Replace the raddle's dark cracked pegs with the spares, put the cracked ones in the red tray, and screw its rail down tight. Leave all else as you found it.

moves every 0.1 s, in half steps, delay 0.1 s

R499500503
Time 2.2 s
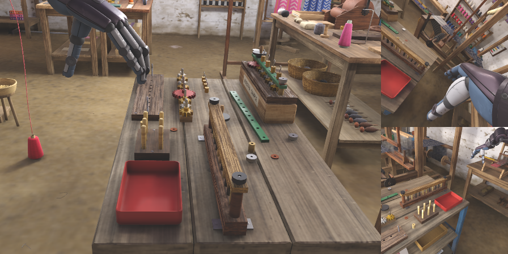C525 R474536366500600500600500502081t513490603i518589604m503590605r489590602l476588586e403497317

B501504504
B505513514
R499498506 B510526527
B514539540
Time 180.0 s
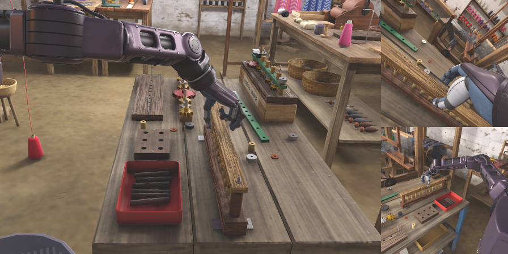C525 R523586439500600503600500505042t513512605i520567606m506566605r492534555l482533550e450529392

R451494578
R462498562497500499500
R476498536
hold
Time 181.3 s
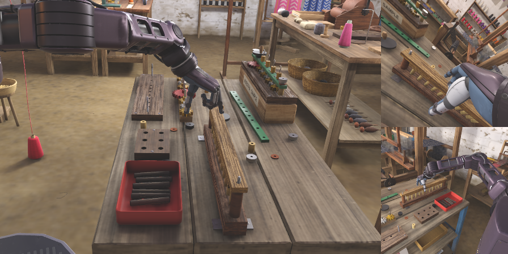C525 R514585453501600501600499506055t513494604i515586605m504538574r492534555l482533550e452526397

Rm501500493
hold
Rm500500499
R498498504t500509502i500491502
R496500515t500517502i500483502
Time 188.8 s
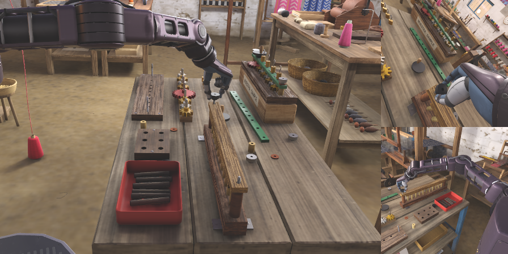C525 R523586483500600501587500549013t513521604i513555605m506538553r491535547l482535543e461530420

R498508501
R498508501
R497508502
R496506501
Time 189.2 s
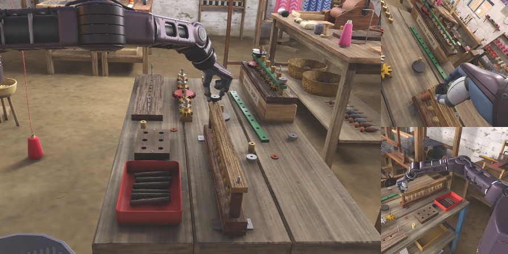C525 R523587483500600501587500549013t513521604i513555605m506538553r491535547l482535543e461531420

hold
R498500501
R498500501
hold
R498500501500498500500t501511497i501490497r500501500
R498500501500492500500t500504499i500497499r500501500
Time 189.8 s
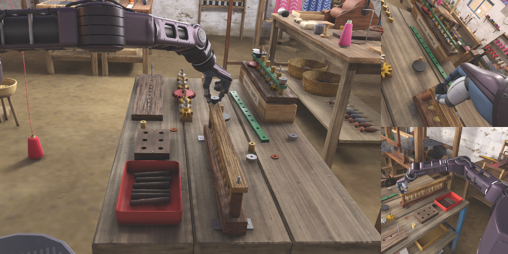C525 R523588483500600501587500549013t513521604i513555605m506538553r491535547l482535543e461531420

R498500501500484500500t500499500i500501500r500499500
R496502501499478498500t500497500i500503500r500499500
R490502499499478498500t500495500i500505500
R465502504500486500500i500506500m500499504r500500503l500499501
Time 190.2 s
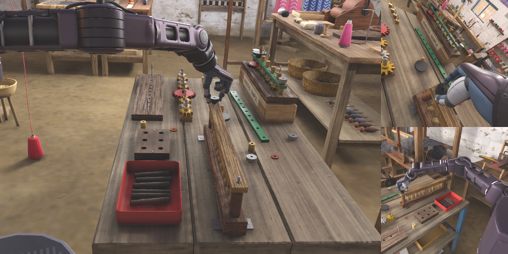C525 R523588483500600501583500556016t513519605i512557605m506538553r491535547l482535543e461532420

R445498508t500498500i501506500m500500505r500499503l500498505
R470496498500498500500i501503500m500500505r500499506l500499504
R514496481t500501500m500500505
R535498459i500498500m500499504l501500501
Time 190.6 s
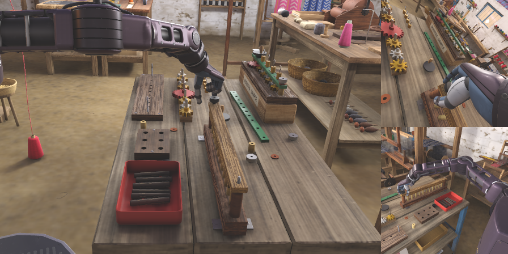C525 R517589484500600500579500561023t513516604i513565605m506538557r492534551l482533547e460531416

R533500449m500499503r500500502l501500501
R545500477i499494499r500500502l500500501
R556498523i499492499m500500501l500500501
R527498552i500498500l500500501e510502565
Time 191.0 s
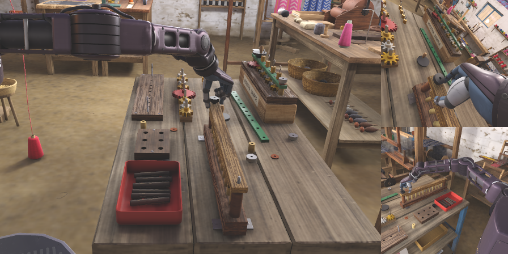C525 R524589477500600501579500561021t513516604i513564605m506537561r492534554l482533548e460533414

R483500550l500500501e504486528
R463498546
R464496551l500500501
R452496525t507504500
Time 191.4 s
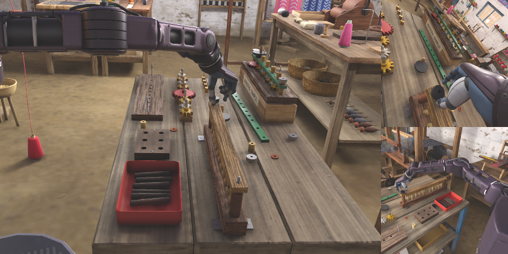C525 R525589485500600500579500561023t507513604i513562605m506537562r492534555l482533549e461533423

R437498485t507508500l501500501
R467498455t503504500
R512498453t500501500
R534500453t499499500
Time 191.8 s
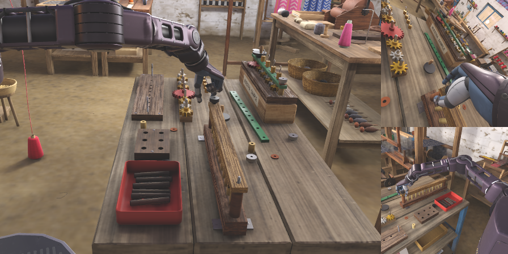C525 R517589485501600500579499561019t514517604i513562605m506537562r492534555l482533550e460530417

R533502449
R547500476t499499500
R558498522i498493499
R527498552i499498500
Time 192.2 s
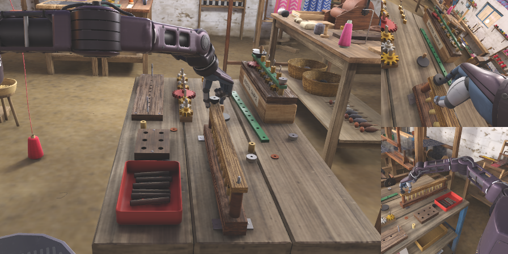C525 R524589477500600501579500561021t513517604i513563605m506537562r492534555l482533550e460532415

R481500551
R462498547
R464496551
R451498523t507504500
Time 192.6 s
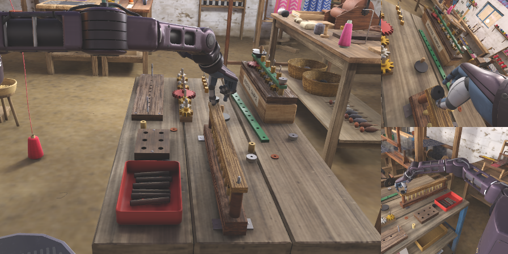C525 R526589485500600500579500561024t506513604i512562605m506537562r492534555l482533550e461533423

R437498485t508508500e487470441
R467498455t503505500
R512496453t500501500
R534500453
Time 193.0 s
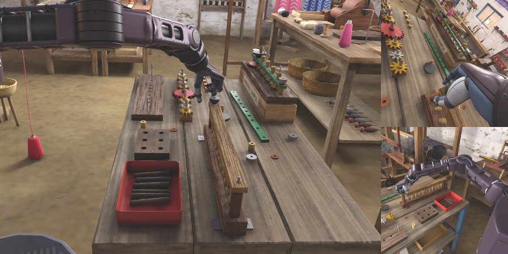C525 R517589485501600500579499561020t514517604i512562605m506537562r492534555l482533550e460529417

R535502448i499499499
R545500477i499494499
R556496523
R527498552i500499500
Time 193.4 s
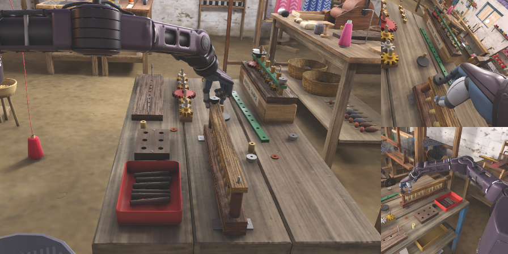C525 R524589477500600501579500561020t513517604i513563605m506537562r492534555l482533550e460532415

R483500550
R462498547
R464496551
R450496526t507503500
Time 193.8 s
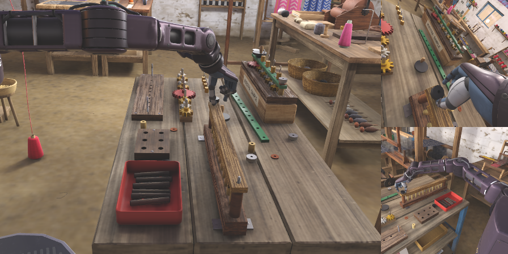C525 R525589485500600500579500561023t507514604i513562605m506537562r492534555l482533550e461532423

R438498483t507508500e489472445
R467500455t503504500e487478441
R512498453t500501500e494498473
R532498454
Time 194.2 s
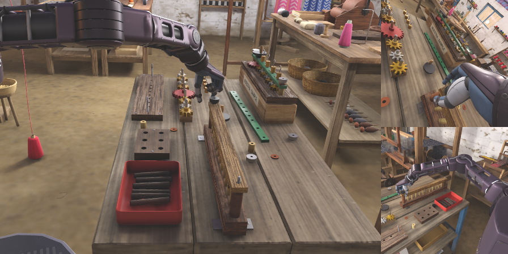C525 R517589485500600500579499561020t514517604i513562605m506537562r492534555l482533550e460528417

R534500446
R545500474i498495500
R556498523i499493500
R526500553i500498500
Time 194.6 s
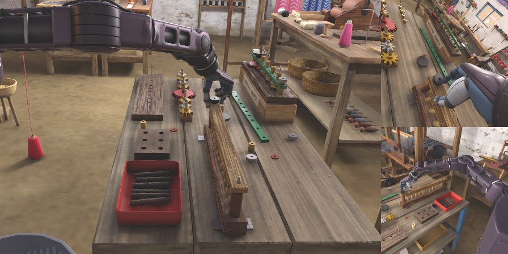C525 R524589477500600501579500561021t513517604i512563605m506537562r492534555l482533550e460531415

R481502551
R462498547i500501500
R464496551i500501500
R450496526t507503501
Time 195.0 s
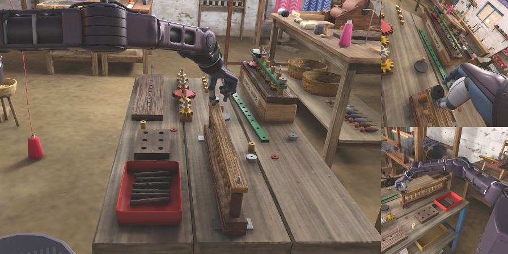C525 R526589484500600500579500561021t507515604i512561605m506537562r492534555l482533550e461532423

R438498483t507508500
R467498455t502504500
R512498453t500501500
R532500454
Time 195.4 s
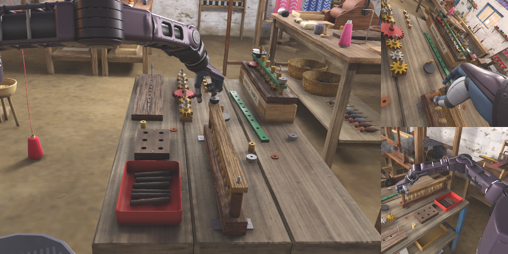C525 R517589486500600500579500562020t514517605i512562605m506537562r492534555l482533550e460528417

R533502449
R547500476t499500500i499494499
R558498522i500493499
R526498550i500498500
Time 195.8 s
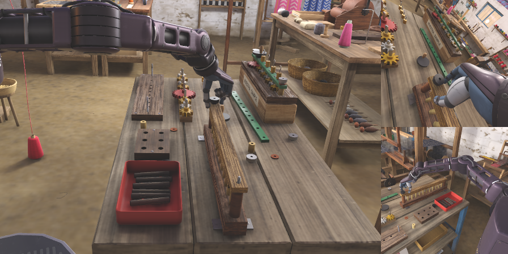C525 R524589477500600501579500561021t513517605i512563605m506537562r492534555l482533550e460531415

R480500549e502486525
R460498548
R462496552t504500500
R452496525t507503500
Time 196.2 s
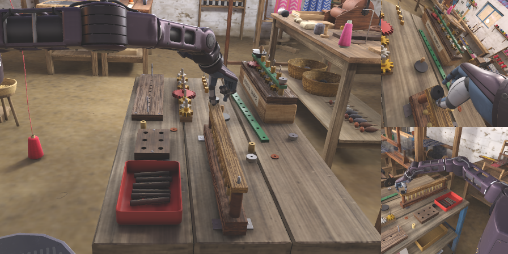C525 R525589484500600500579500561023t506514604i513562605m506537562r492534555l482533550e461531423

R438498483t508507500
R467500455t503504500
R512498453t500501500
R533498456
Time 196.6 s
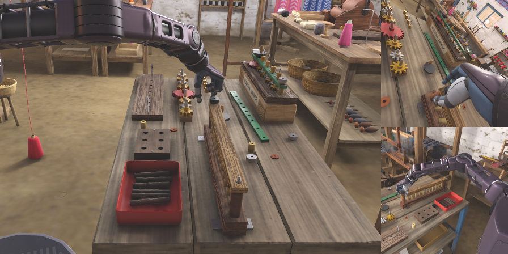C525 R517589485501600500579499561020t514517605i513562605m506537562r492534555l482533550e460527417

R529500449i498499500
R516500480i498495499
R506498527i499493499
R501498548i500497500
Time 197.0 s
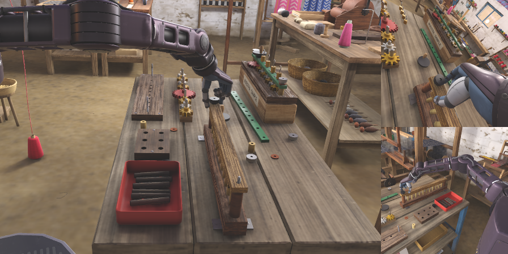C525 R522589477500600501579500562021t513517605i512564606m506537562r492534555l482533550e460529415

R499500532i500499500
Ri501500500
R499498498
R497498499
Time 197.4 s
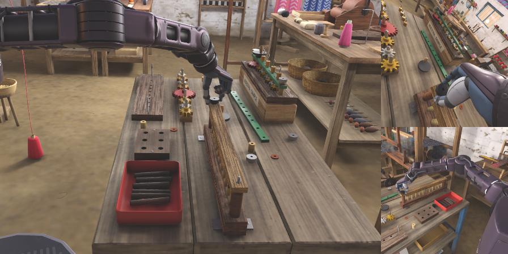C525 R523589483500600500579500561020t513517605i512561605m506537562r492534555l482533550e461530420

R482498505
R451498509e494478480
R455498504e492478477
R495498489e497494492
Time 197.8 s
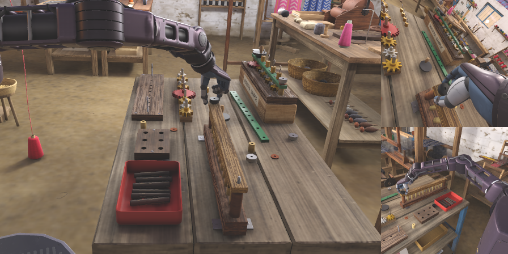C525 R520589484500600500579500561020t513517605i513563605m506537562r492534555l482533550e460528418

R529498471
R533500449
R539500457i498496500
R557498498i498492500
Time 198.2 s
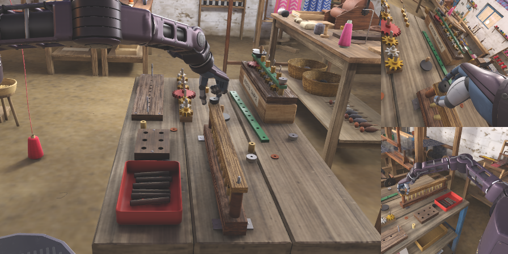C525 R521589481500600500579500562023t513517605i514568606m506537562r492534555l482533550e460528416

R545498542
R501500552i500499500
R467500548i501501500
R464496551
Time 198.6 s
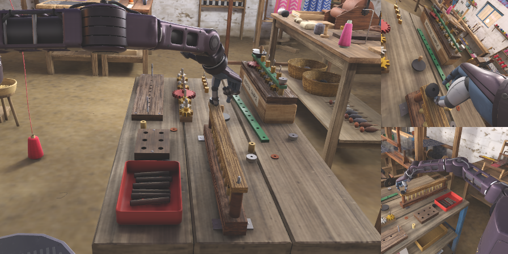C525 R528589483500600500579500562020t511516605i512561606m506537562r492534555l482533550e461532424

R460496541
R440496504t509506500
R449498464t505507500e487468437
R491498451t501502500
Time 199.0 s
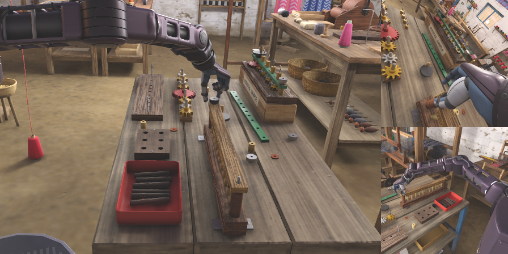C525 R520589489500600500579500562022t513515605i513562606m506537562r492534555l482533550e461528423

R527498453t499500500
R532502450t498499500
R537502458
R555498499i498493499
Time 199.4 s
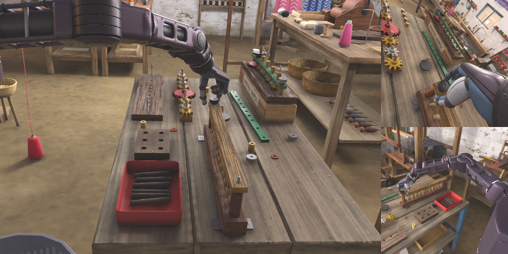C525 R521589481500600501579499562023t513517605i514568606m506537562r492534555l482533550e460528417

R544496540
R501500552i500499500
R467500548
R464496551
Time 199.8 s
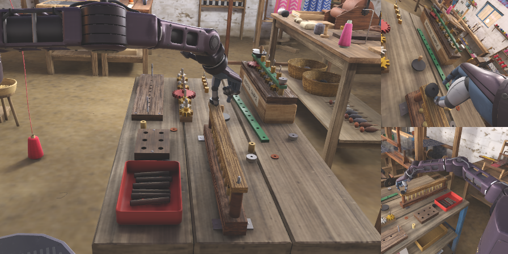C525 R528589483500600500579500562020t511516605i512562605m506537562r492534555l482533550e461531424

R460496541t506502500
R442498503t509507500e489464466
R449500464e486468440
R489498452t501502500
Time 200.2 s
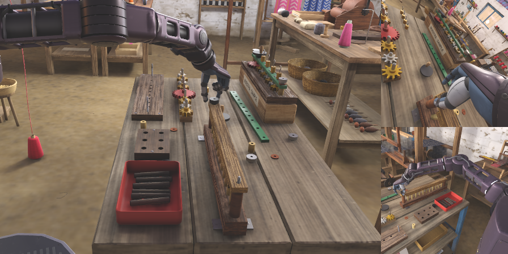C525 R520589489500600500579500562022t512515605i513562606m506537562r492534555l482533550e461527424

R525498454t499500500
R533500449
R539500457
R555498499i499493499
